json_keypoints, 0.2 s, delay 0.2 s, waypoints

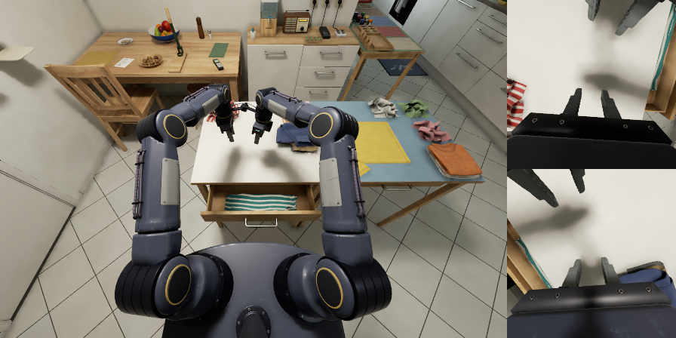R 647 -24 931, 4 12 -99, 94 -35 0, 37. L 662 101 931, -1 -14 -99, -100 1 1, 37. Base. Head 0 56. Camera 46 0 1572, 56 0 -83, 0 -100 0
{"right": {"points": [641.8, -38.4, 1050.4, 620.4, -13.5, 931.5, 673.8, -33.5, 931.4]}, "left": {"points": [663.3, 118.0, 1049.8, 633.8, 101.4, 931.3, 690.4, 101.1, 930.8]}, "base": [0.0, 0.0, 0.000], "head": [-0.001, 0.979]}

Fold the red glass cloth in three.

{"right": {"points": [648.4, -36.1, 1049.8, 626.6, -11.3, 931.0, 680.9, -28.8, 931.0]}, "left": {"points": [671.7, 117.9, 1049.6, 641.9, 103.2, 930.9, 698.3, 98.7, 930.8]}, "base": [0.1, 0.6, 0.000]}
